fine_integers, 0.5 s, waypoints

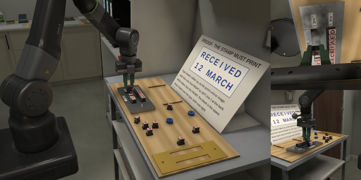R 472 161 77, 0 0 -100, 99 -11 0, 17. Base. Camera 108 -727 554, 36 81 -46, 91 -41 0
47242,16107,7694,23404,20945,-48,1735,0,0,0

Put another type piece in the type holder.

47431,15844,5725,23838,21506,-1103,1235,6,-4,-1
